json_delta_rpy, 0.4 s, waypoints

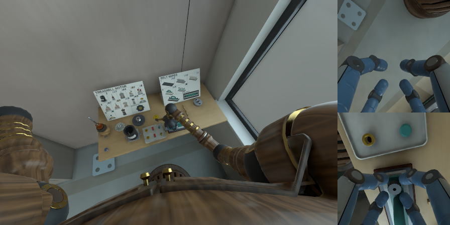R 518 -103 875, 0 0 -100, 64 -77 0, 39, tips 0 -27 179, 27 0 179, -1 31 179, -28 0 179. L -8 594 1174, 0 0 -100, 0 -100 0, 40, tips 0 30 179, 30 0 179, 0 -29 179, -30 0 179. Base. Head -10 58. Camera 102 -9 1799, 52 -10 -85, -18 -98 0

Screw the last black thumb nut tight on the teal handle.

{"right": {"position": {"x": 0.2, "y": 0.0, "z": 3.0}, "rotation": {"roll": 0.2, "pitch": -0.3, "yaw": 26.3}, "grip": 0.18, "thumb": {"thumb_x": 0.0, "thumb_y": -0.1, "thumb_z": -0.4}, "index": {"index_x": -0.1, "index_y": 0.2, "index_z": -0.2}, "middle": {"middle_x": 1.0, "middle_y": -4.0, "middle_z": 0.0}, "ring": {"ring_x": 0.2, "ring_y": -0.1, "ring_z": 0.0}}, "left": {"position": {"x": 0.2, "y": 0.0, "z": -0.1}, "thumb": {"thumb_x": 0.0, "thumb_y": 0.1, "thumb_z": 0.2}, "index": {"index_x": 0.3, "index_y": 0.0, "index_z": 0.1}, "middle": {"middle_x": 0.0, "middle_y": -0.4, "middle_z": 0.1}, "ring": {"ring_x": -0.3, "ring_y": 0.0, "ring_z": 0.1}}}
